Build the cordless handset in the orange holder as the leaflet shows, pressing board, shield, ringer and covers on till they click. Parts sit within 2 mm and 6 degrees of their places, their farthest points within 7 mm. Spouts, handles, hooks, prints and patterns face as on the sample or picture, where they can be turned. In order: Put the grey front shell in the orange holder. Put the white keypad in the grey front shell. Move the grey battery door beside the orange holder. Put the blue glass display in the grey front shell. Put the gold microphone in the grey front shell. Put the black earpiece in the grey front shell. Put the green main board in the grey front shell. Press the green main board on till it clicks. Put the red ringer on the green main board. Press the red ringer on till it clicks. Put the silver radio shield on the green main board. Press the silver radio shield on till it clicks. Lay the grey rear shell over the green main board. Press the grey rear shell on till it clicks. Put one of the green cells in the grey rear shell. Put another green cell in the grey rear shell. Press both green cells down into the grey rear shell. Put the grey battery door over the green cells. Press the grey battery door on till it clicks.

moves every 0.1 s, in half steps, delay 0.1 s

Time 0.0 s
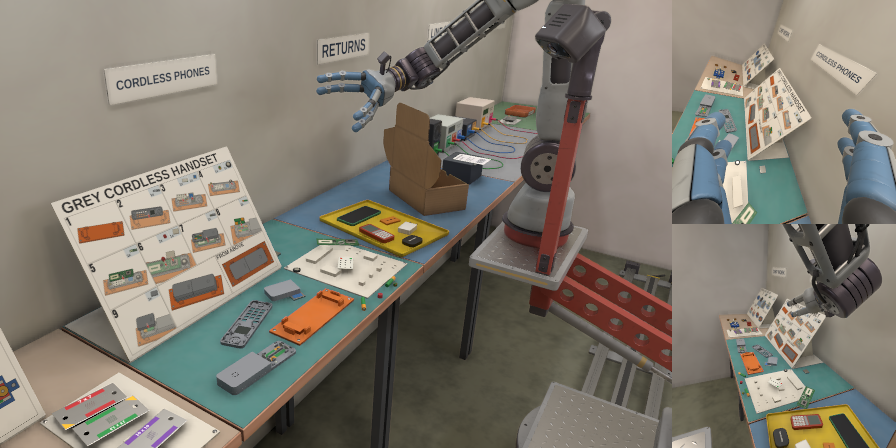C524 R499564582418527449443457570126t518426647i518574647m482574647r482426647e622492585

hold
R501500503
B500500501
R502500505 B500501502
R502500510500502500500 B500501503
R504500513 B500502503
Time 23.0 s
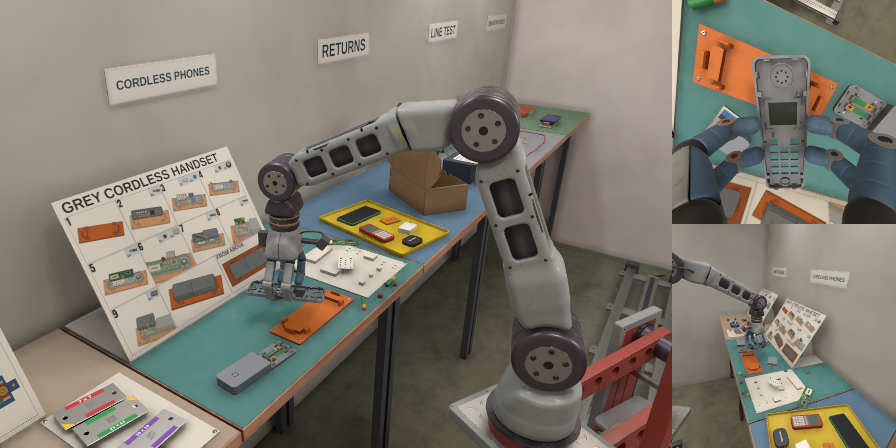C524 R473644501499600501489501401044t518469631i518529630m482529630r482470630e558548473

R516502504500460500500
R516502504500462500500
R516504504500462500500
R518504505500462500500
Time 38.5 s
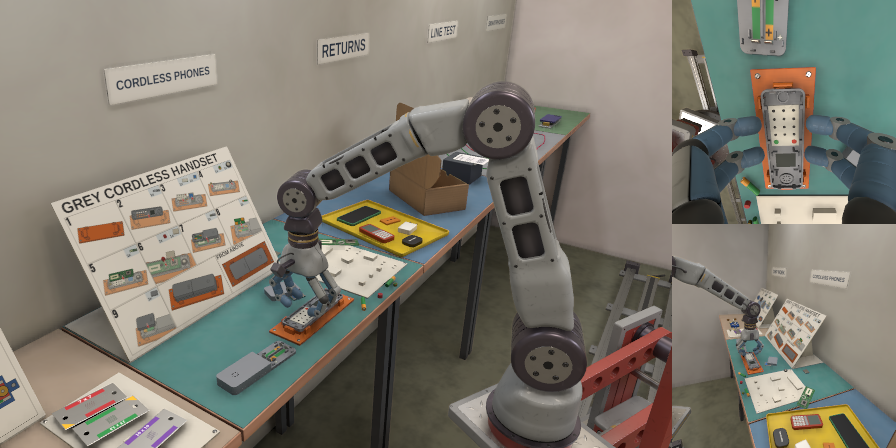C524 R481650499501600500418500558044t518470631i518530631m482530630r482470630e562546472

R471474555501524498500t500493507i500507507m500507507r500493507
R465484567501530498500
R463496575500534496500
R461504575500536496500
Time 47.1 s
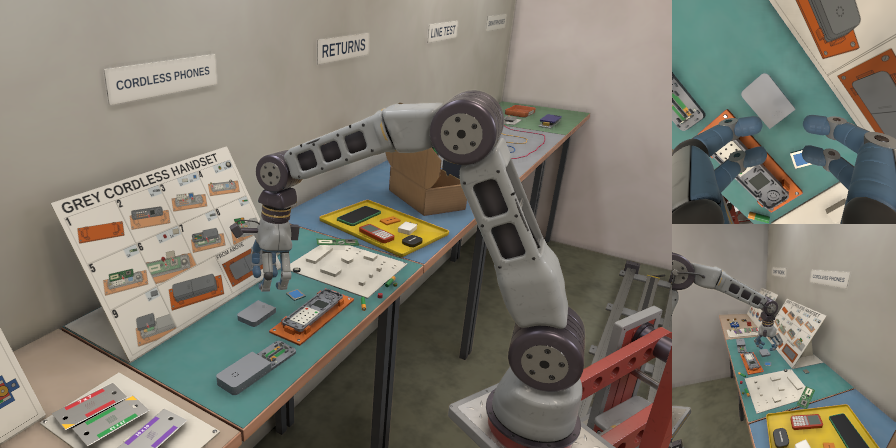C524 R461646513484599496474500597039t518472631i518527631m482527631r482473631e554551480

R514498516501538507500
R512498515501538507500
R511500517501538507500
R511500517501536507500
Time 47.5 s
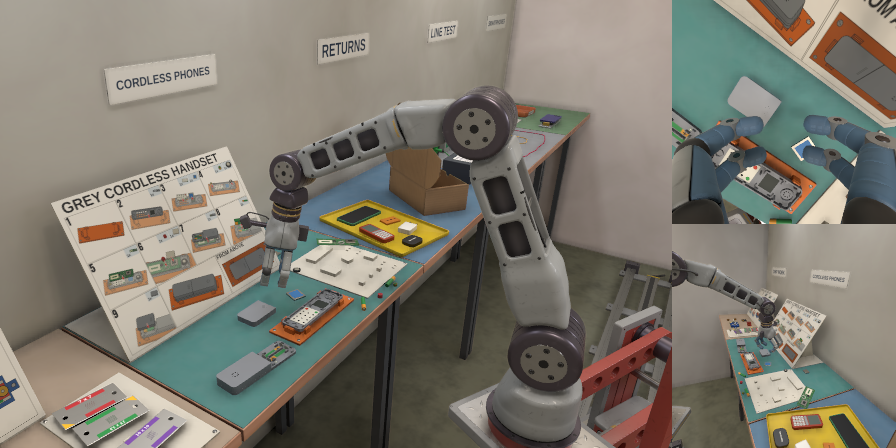C524 R464645517478598500502500600039t518472631i518528630m482528631r482473631e558549479

R512500515503536508500
R512502515503538508500
R512504515503538506500
R511504517503538506500
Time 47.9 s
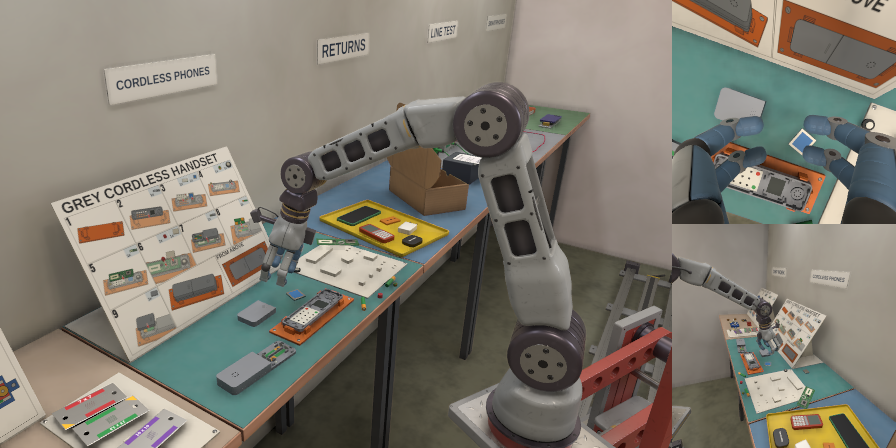C524 R466645520474596508529500596039t518472631i518528630m482528631r482473631e562547477

R511504514503538506500
R511504514503538506500
R512506515504538505500
R512508515504538505500
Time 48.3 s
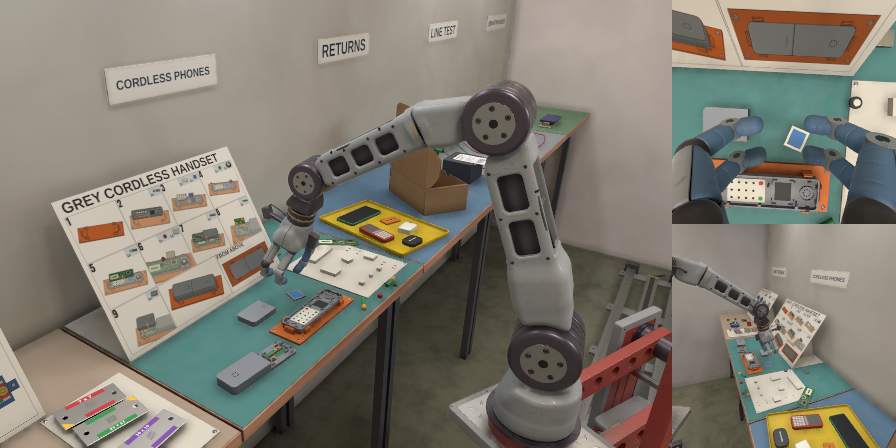C524 R469646524472595517554500584039t518472631i518528630m482528631r482473631e564546476

R511510514506538505500
R511514514506536505500
R509516514504532505500
R506520510504524502500
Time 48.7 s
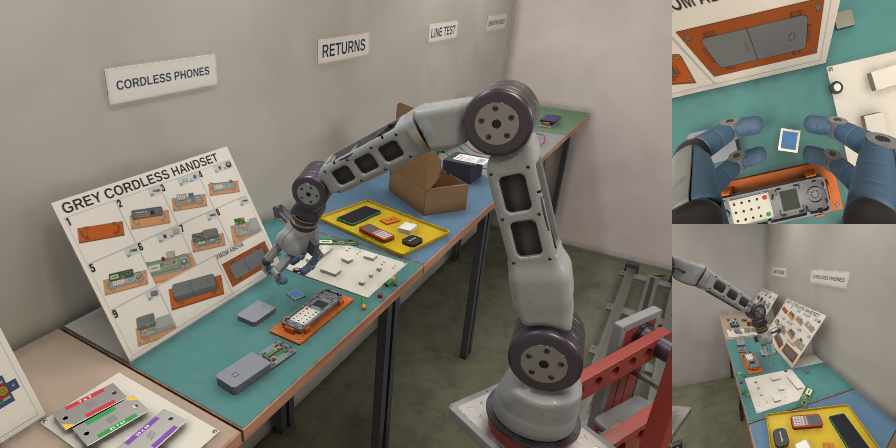C524 R471648527474593528575501567039t518472631i518528630m482528631r482473631e564546475

R503520506504516502500
R503514504502508501500
R502504501
hold
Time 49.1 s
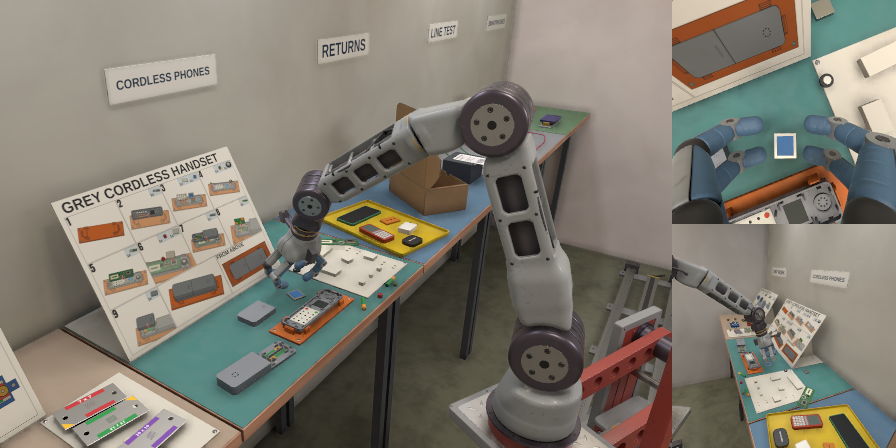C524 R472652528476592531581501559039t518472631i518528630m482528631r482473631e562547476

hold
hold
R500520500500502500500
R500538500
R500538500
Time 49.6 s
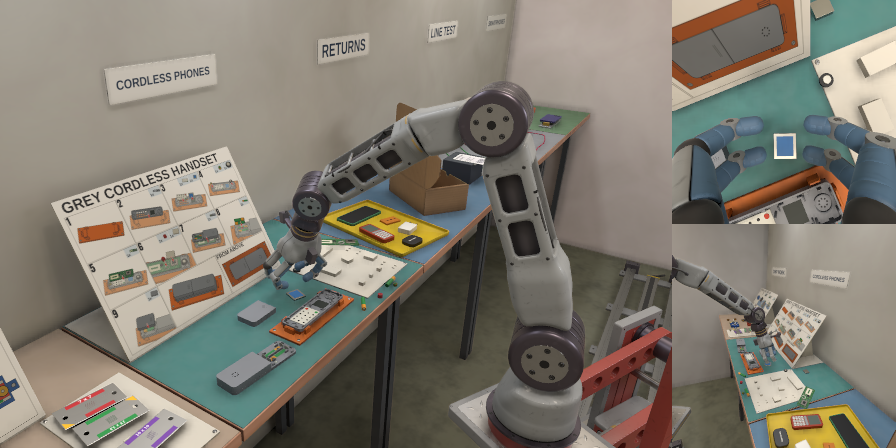C524 R472654528477592532581501558039t518472631i518528630m482528631r482473631e560547476

R500524500
R500512500
hold
hold
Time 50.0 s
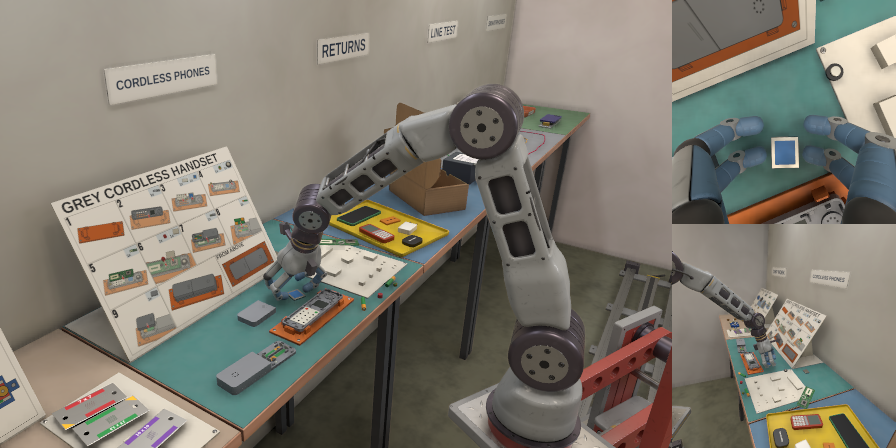C524 R472659528477592531581501558039t518472631i518528630m482528631r482473631e559548477

R500502500t500502500i500498500m500498500r500502500
Rt500505500i500495500m500495500r500505500
Ri500492500m500491500
Rt500504500i500495500m500495500r500505500
Ri500495500m500495500r500505500
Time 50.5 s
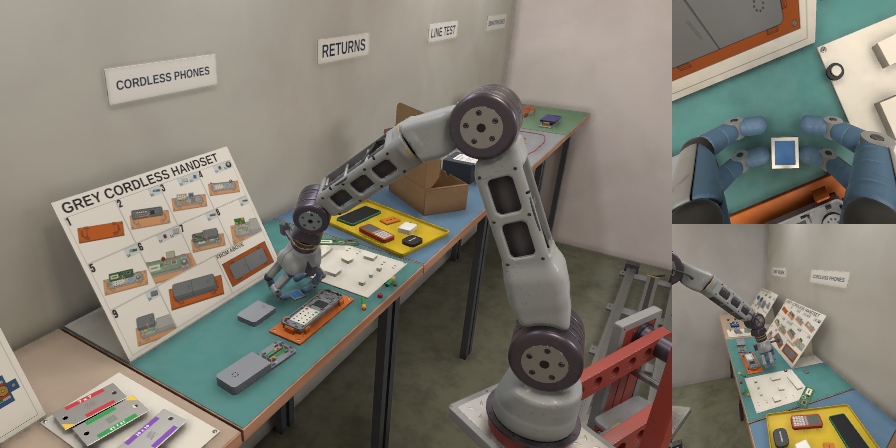C524 R472659528477592531581501558028t518477631i518521630m482521630r482477631e559548477

Rt500502500i500496500m500496500r500505500
Rt500502500
Rt500503500m500501500r500499500
Rt500499500m500498499r500502499
Rt500501499i500497499m500495498r500505498
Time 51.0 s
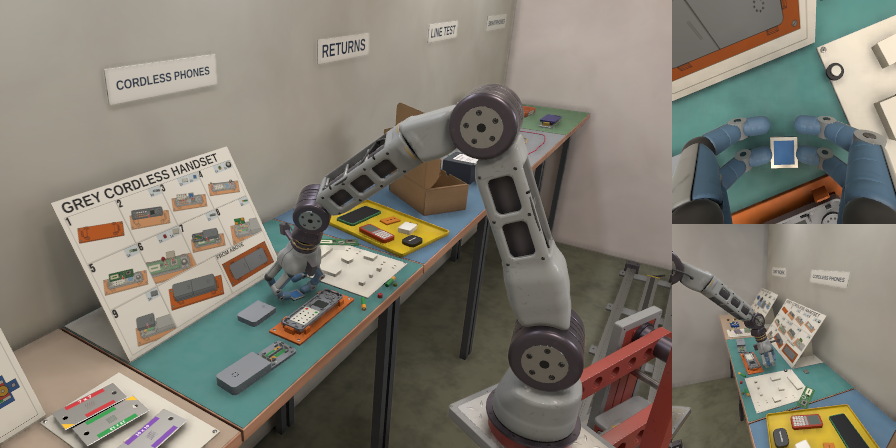C524 R472659528477592531581501558021t518480631i518518630m482521631r482479631e559548477

Ri500495498m500493498r500507498
R502498501t500502499m500494498r500506498
R504480497500498500500t500501499
R507458490500494500500
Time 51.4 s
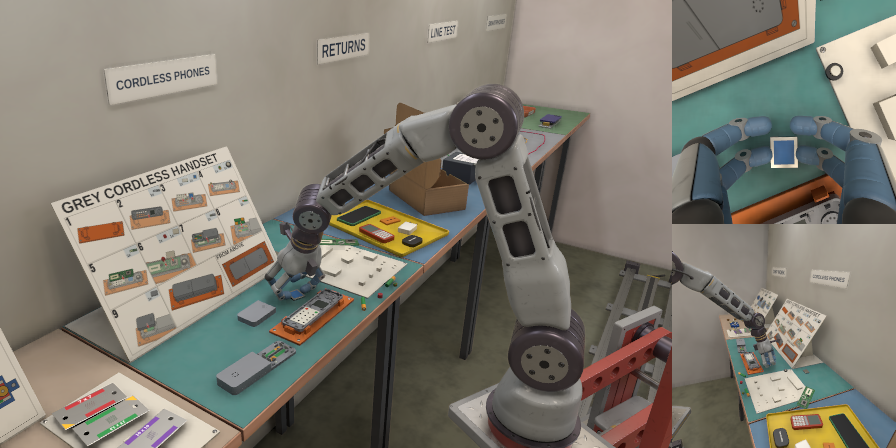C524 R472658528477592531581501559016t518481630i518513629m482520631r482479631e560548477

R519444476500484500500
R530448464500474500500
R538462457500470500500
R540482453500468500500
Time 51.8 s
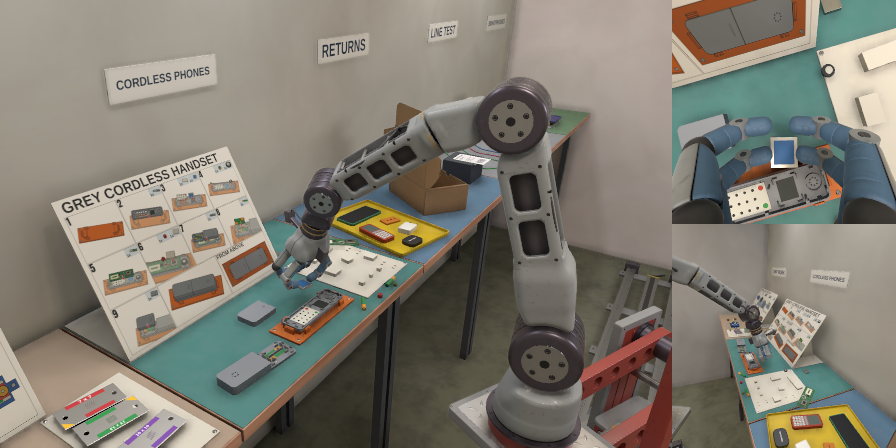C524 R478647521472592528571500571016t518481629i518513629m482520631r482479631e572543471

R536498456500470500500
R531512462500474500500
R521522473500482500500
R513524484500490500500
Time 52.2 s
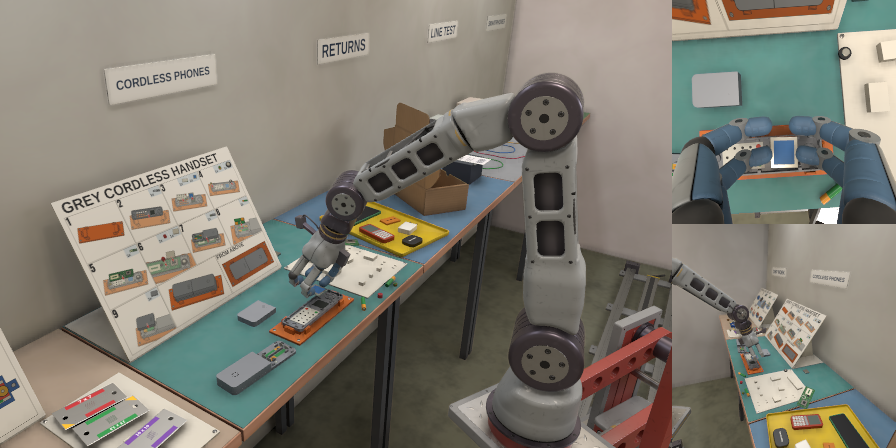C524 R484649513467592523556500583016t518481629i518513629m482520631r482479631e580542468

R505516494498496499500
R501506498
hold
R500500500
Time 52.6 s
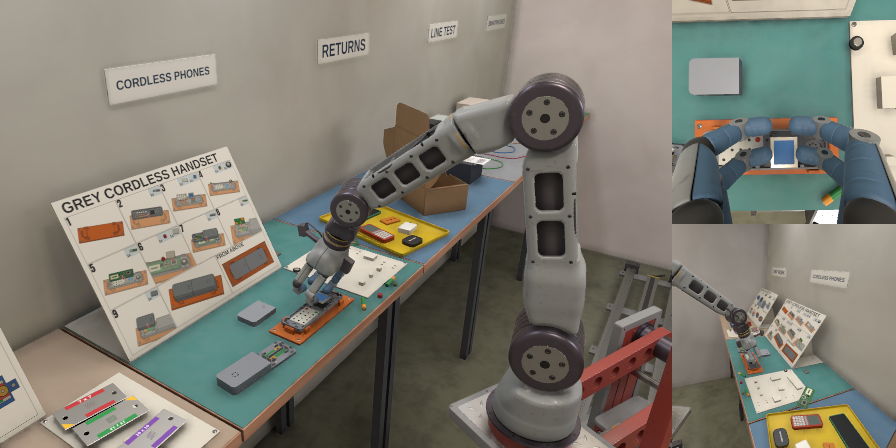C524 R485651512467592521555500584016t518481629i518513629m482520631r482479631e579542468

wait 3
R500504500503500499500
R500510500504498500500
R501514498504498500500
R503514499503500499500
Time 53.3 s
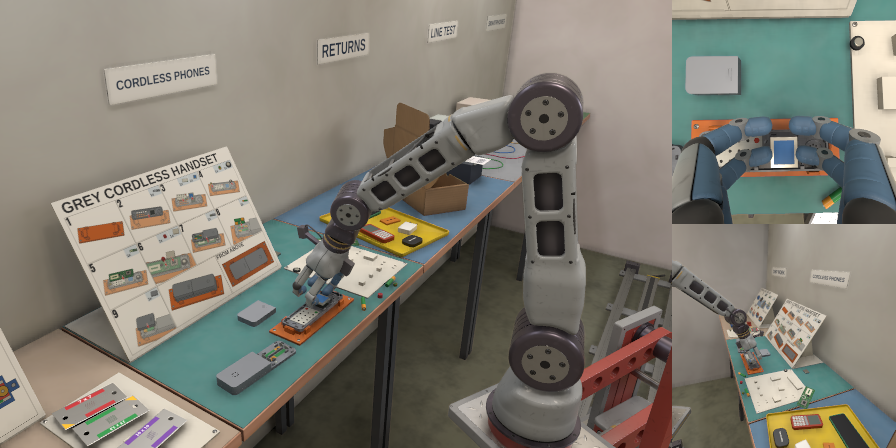C524 R485653512467591523554498584016t518481629i518513629m482520631r482479631e578542468

hold
hold
R500500500
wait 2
Rt500498500i500503500m500497498r500503498
R499502502t500495501i500509501m500502499r500499499
Rt500493502i500512502m500505500r500495500
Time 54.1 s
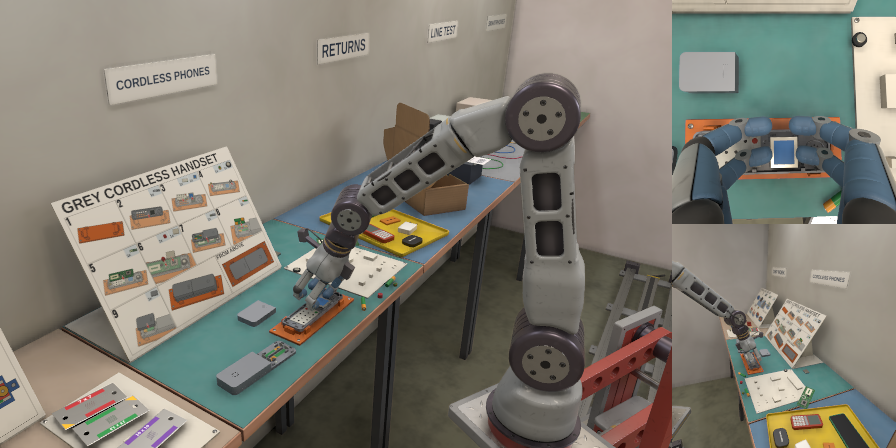C524 R485654512467591524554497584018t518480629i518514629m482520631r482479631e578542468

Rt500495501i500510502m500506500
hold
hold
R501490498
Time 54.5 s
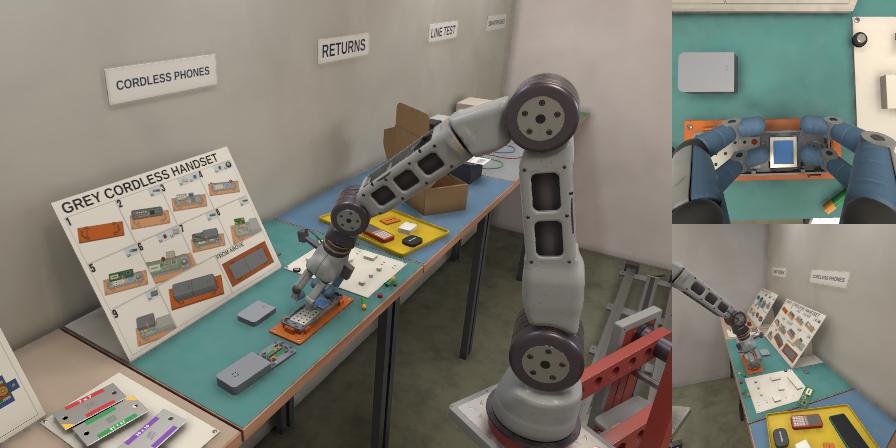C524 R485654513467591524554498584034t518475630i518525631m482526631r482475631e578542468

R501482498i500501500
R500476500
R500478500
R500486500
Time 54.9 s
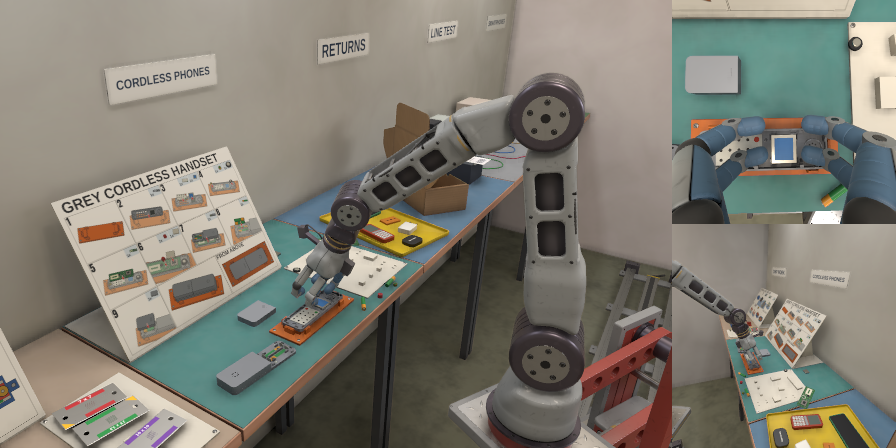C524 R485650512467591524554497584035t518474630i518526631m482526631r482474631e580542467

hold
hold
hold
hold
R519482512497500496500t500504500i500496500m500497500r500504500
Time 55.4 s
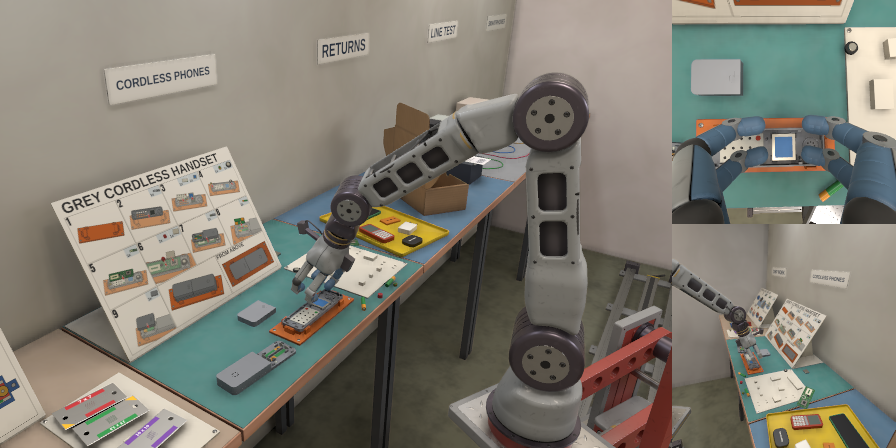C524 R485649512467591524554497584036t518474630i518526631m482526631r482474631e580542467

R539468525496498495500t500505500i500495500m500493500r500505500
R564466542493496492500i500495500m500490500r500505500
R582480551491496486500t500503500i500495500m500495500r500505500
R589490558489496486500i500495500m500495500r500505500
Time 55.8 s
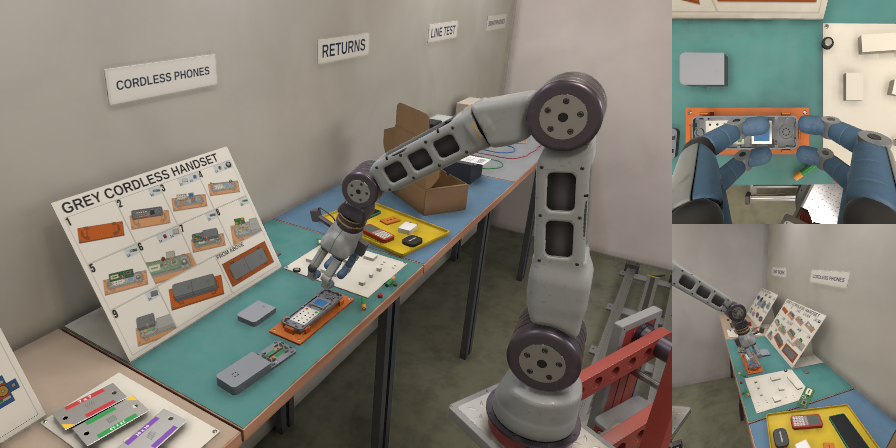C524 R498643521473594519553498585025t518479630i518521631m482518631r482480631e588541466

R592498557490496484500t500502500i500495500r500505500
R592506557490496484500t500503500i500497500r500503500
R588514557490496484500t500504500
R582526554492496485500t500501500i500497499m500497499r500503499
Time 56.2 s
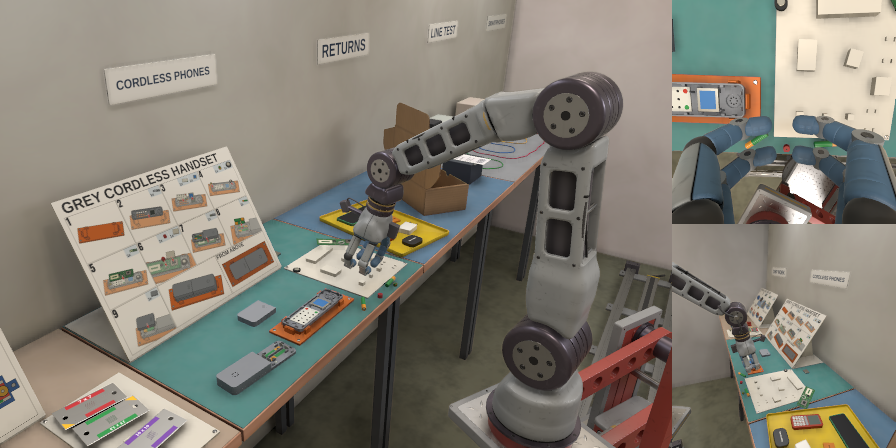C524 R518645533483598511550499587018t518482630i518516631m482516631r482484631e590541466

R571534546493498487500t500504498i500492496m500492496r500508496
R548538529496498491500t500499500i500499500m500499500r500501500
R526534516497500494500t500501501i500502501m500502501r500498501
R510522507
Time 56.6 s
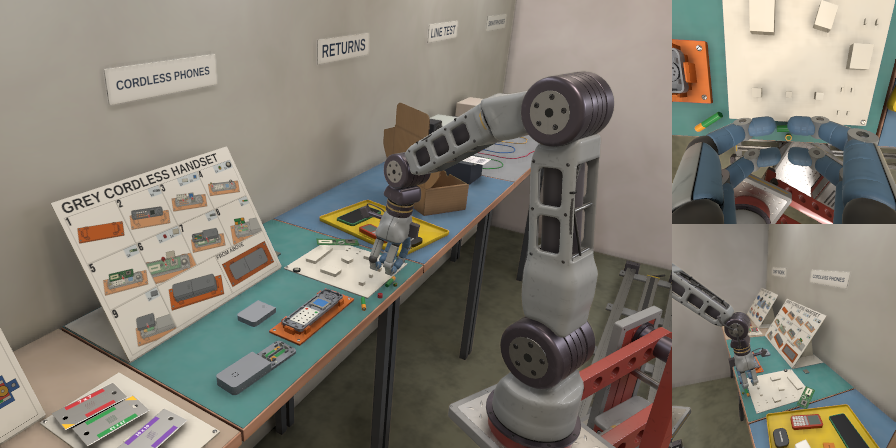C524 R529652540489599507548499588014t518484630i518513630m482513630r482487630e587541472

R503508504501500498500m500503501
R500500500
hold
hold
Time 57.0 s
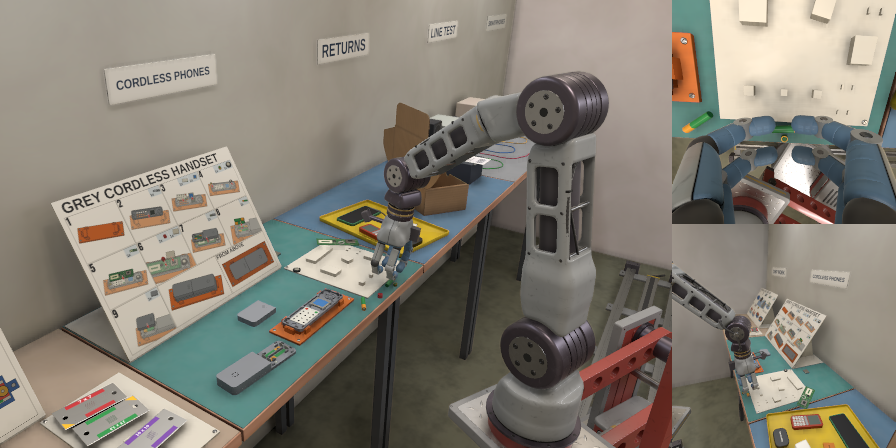C524 R529653540490599507548498588015t518484631i518516630m482516630r482485631e586541472

hold
R500520500
R500538500
R500538500
R500524500
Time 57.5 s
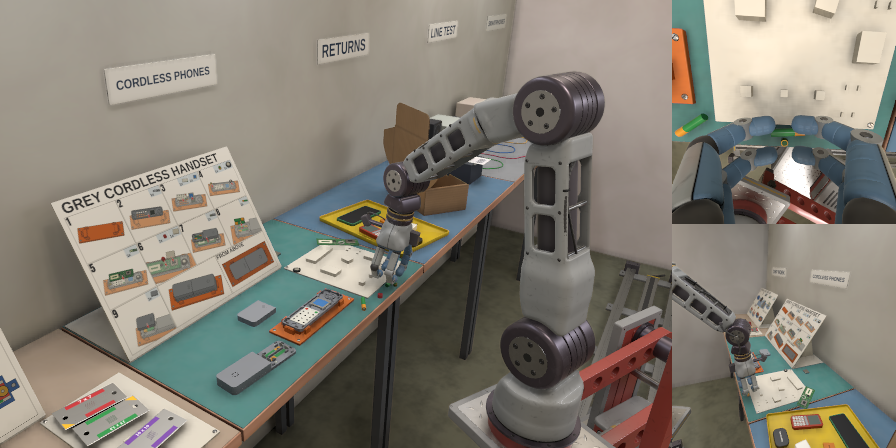C524 R529658540490599507548498588015t518484631i518516630m482516630r482485631e584542475

R500512500
hold
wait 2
Rt500504499i500497500m500497500r500503500
R500502500t500506499i500495500m500495500r500505500
